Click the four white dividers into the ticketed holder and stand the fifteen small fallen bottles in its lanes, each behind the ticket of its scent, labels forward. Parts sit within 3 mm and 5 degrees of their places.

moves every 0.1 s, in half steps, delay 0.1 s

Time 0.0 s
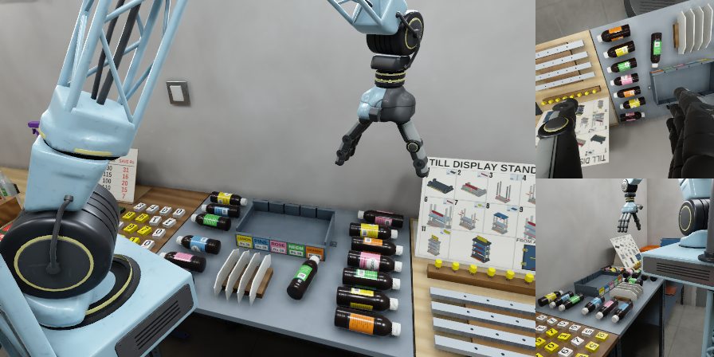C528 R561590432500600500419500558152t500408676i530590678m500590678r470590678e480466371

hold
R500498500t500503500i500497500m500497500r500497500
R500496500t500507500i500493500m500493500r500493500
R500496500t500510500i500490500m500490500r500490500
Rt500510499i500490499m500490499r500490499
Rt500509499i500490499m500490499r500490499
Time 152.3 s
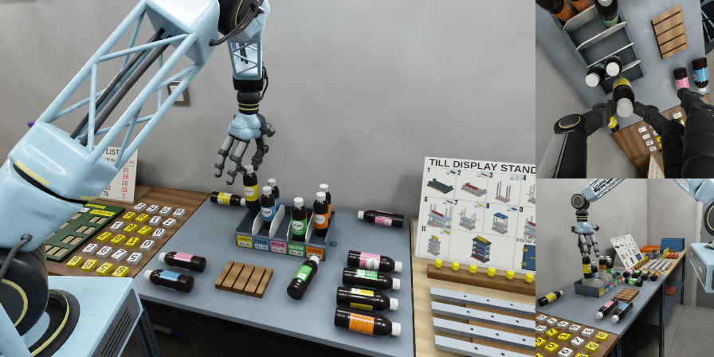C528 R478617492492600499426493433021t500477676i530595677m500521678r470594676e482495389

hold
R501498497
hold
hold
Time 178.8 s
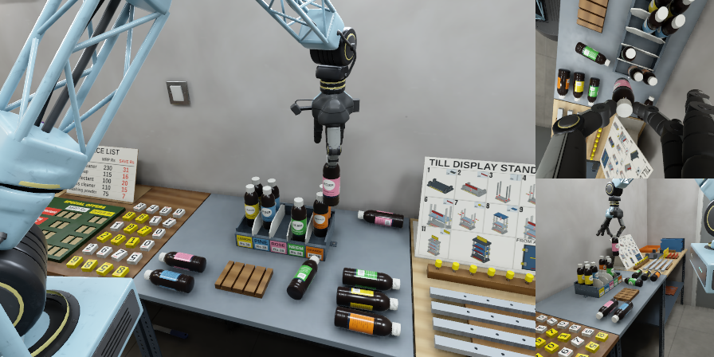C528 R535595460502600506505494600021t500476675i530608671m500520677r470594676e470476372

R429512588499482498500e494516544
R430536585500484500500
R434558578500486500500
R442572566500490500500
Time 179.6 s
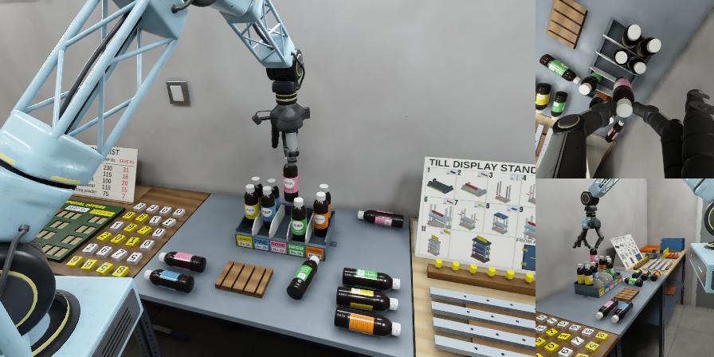C528 R510613491502600505487495599021t500476675i530608671m500520677r470594676e469487393

R495512504
R498502501
hold
hold
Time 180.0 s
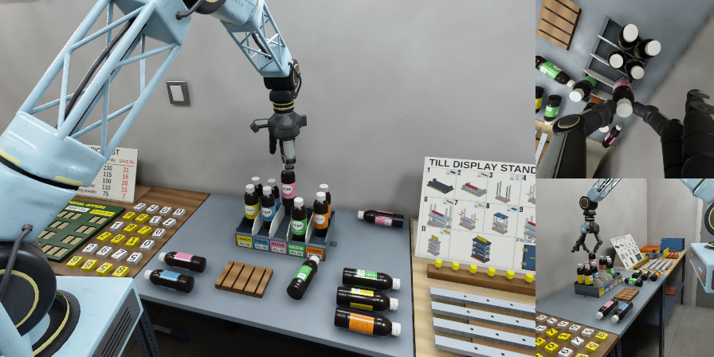C528 R508617492503600506487494599021t500476675i530608671m500520677r470594676e469489396

hold
hold
hold
R501498497
hold
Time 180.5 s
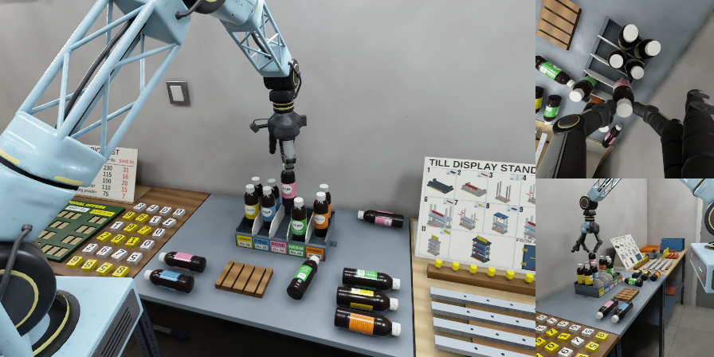C528 R508617492503600506487494599021t500476675i530608671m500520677r470594676e469489396

hold
hold
R499508503
R499518503501498502500
R501528502
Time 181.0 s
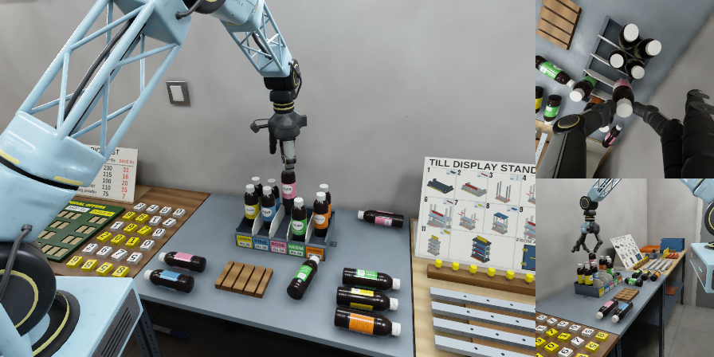C528 R508618492503600506487494599021t500476675i530608671m500520677r470594676e470489396

R503530503501500502500
R501532504
R499532503
R498518501
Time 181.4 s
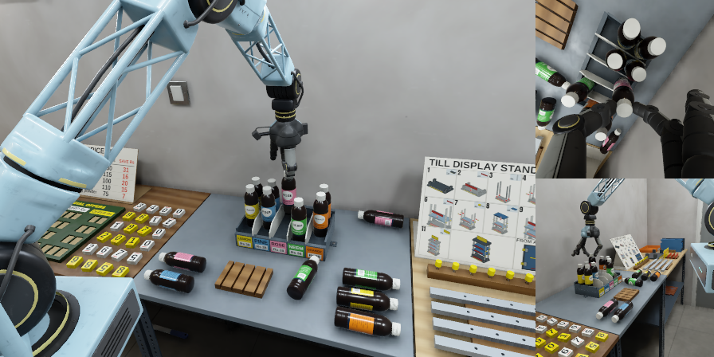C528 R508624493501600506486494599021t500476675i530608671m500520677r470594676e472493398

R500504500
hold
hold
R500510500
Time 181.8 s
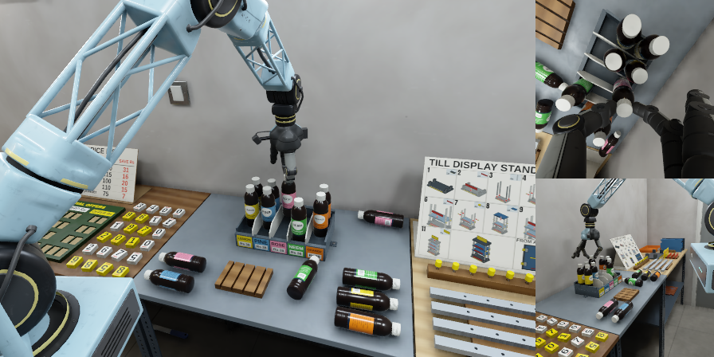C528 R508627493501600506486494599021t500476675i530608671m500520677r470594676e473494399

R500520500499500498500
R501526502
R501522502
R500512500
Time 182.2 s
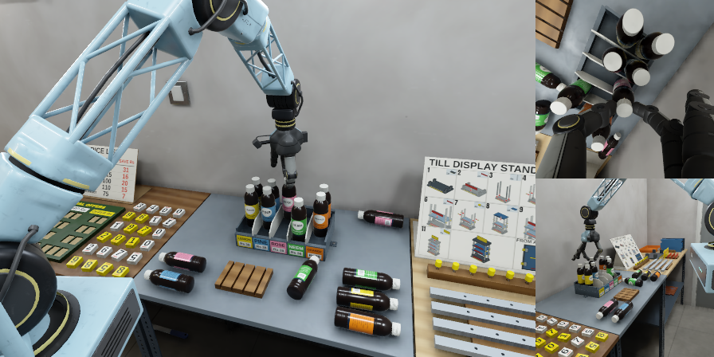C528 R509631493502600506486494599021t500476675i530608671m500520677r470594676e473496401

hold
hold
hold
R500498500499500503500
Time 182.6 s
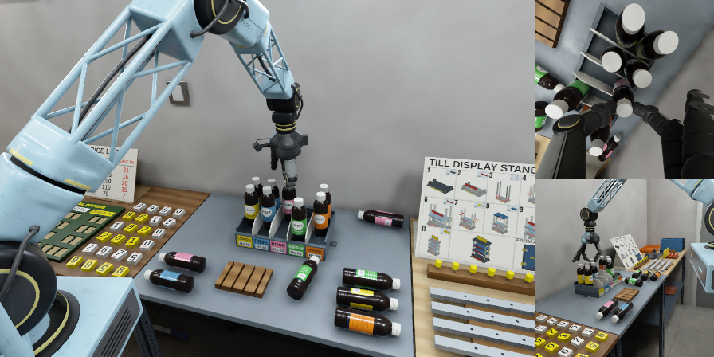C528 R509633493502600506486494599021t500476675i530608671m500520677r470594676e473497401

hold
R502500499
hold
R500502500
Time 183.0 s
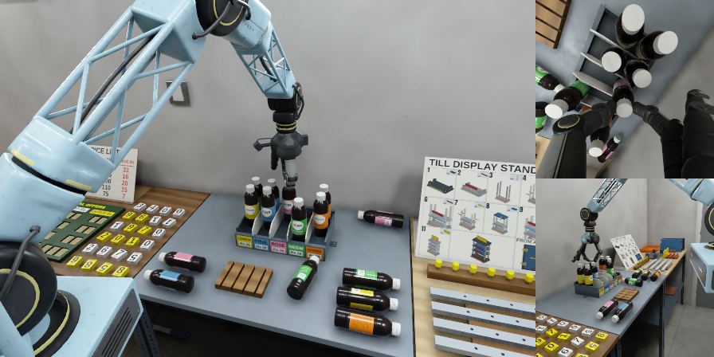C528 R509633494501600506486495599021t500476675i530608671m500520677r470594676e474497401

hold
R500504500
R499506498
hold
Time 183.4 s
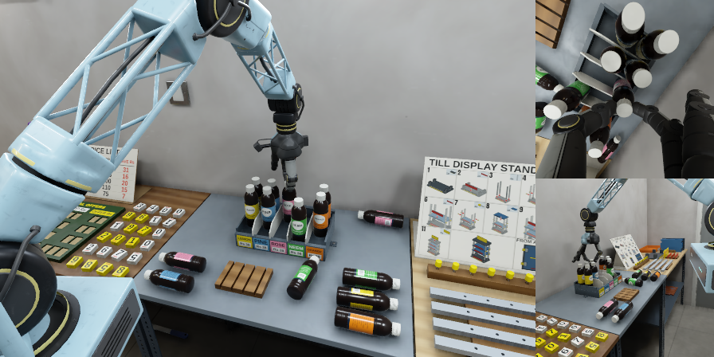C528 R509634494501600506486495599021t500476675i530608671m500520677r470594676e474498402

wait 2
R500504500t500507498m500489496
R500506500t500499500m500499500
Rm500501500
R500504500t500499500
R500494500t500499500m500501500e506500494
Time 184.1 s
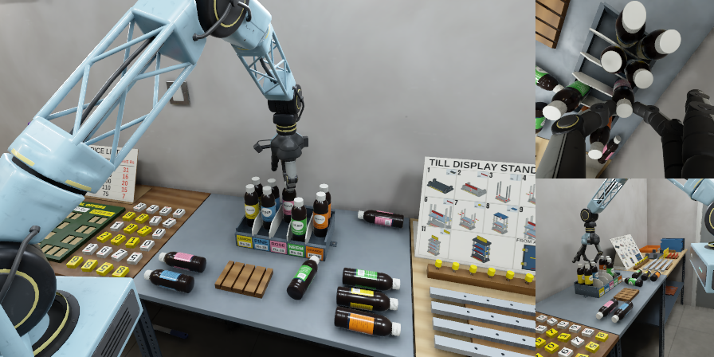C528 R509634493501600506486495599024t500474675i530608671m500522678r470594676e474498402

R496480499t500500499i500501499r500502499
R480462492500502500500t500497500m500504500
R457452485502504499500t500495500m500504500
R421460474504508494500t500496500i500505497m500504500r500505498
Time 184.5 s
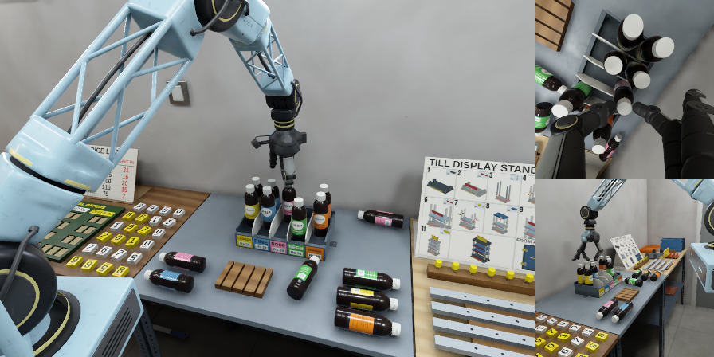C528 R506629492501600506487494599028t500473675i530605672m500524678r470595675e473496400

R394478462506512492500i500511493m500503500r500514493
R380496457507514489500t500499500i500509494r500517491
R379508457507516489500i500513490r500519488
R386516458507514489500i500511491r500514490e420456494
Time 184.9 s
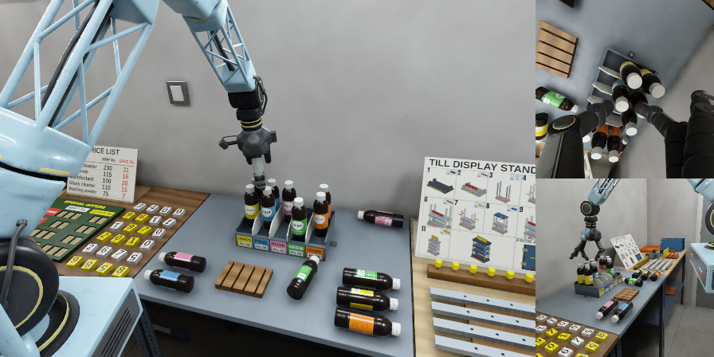C528 R484625485508599511496490599034t500470675i530613667m500528678r470610668e457481395

R394520462508514491500i500509492r500511491e442470492
R403522463506514492500t500500501r500507494e453478497
R409522468504512492500i500505496e455486505
R411524469504512492500e455490509
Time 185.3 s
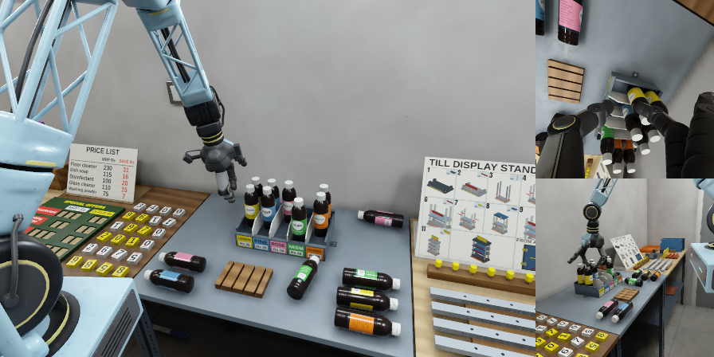C528 R462630476517598515506484599035t500470676i530620661m500528678r470623658e443473394

R416526472504512492500r500501499e455496516
R418526471503512490500e456500519
R419530473503512490500e461504522
R421532472504512492500e469510526
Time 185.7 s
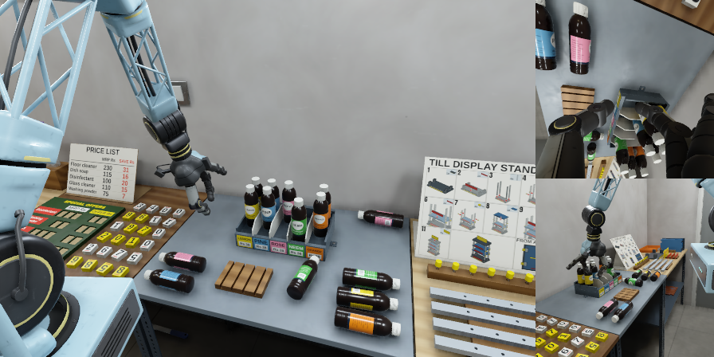C528 R443636470524596516513481597035t500470676i530625657m500528678r470624657e432471397

R421532472504512492500e479516531
R419536473505514490500e478520539
R416542472505514490500e457526548
R412546471503514490500e438530555
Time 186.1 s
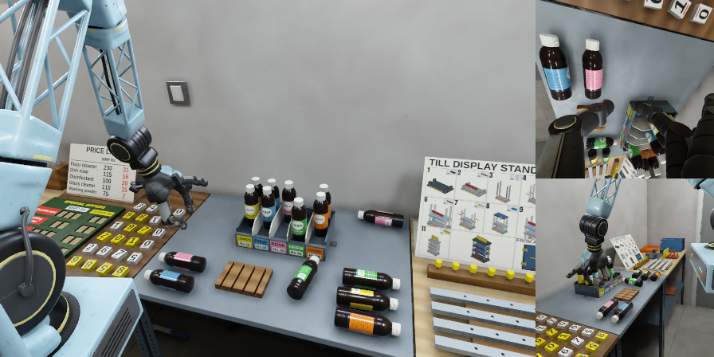C528 R426643464532593517521476595035t500470676i530625657m500528678r470624657e426475404

R409556468503514490500e429542564
R409566468502514489500e423556573
R428568476501512491500e437560568
R455562486e457554555
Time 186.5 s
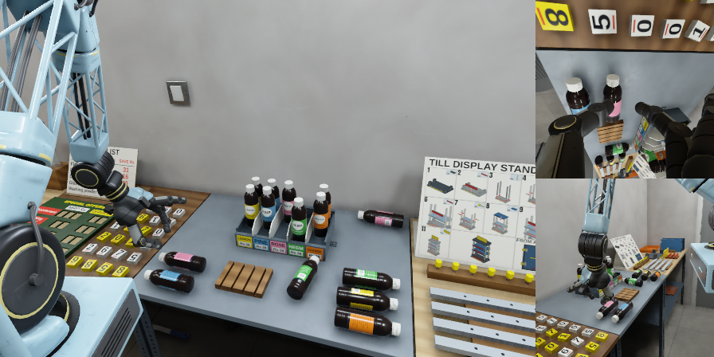C528 R407656457541590515528472592035t500470676i530625657m500528678r470624657e411484417

R480540492502502499500e479534532
hold
R499500498
hold
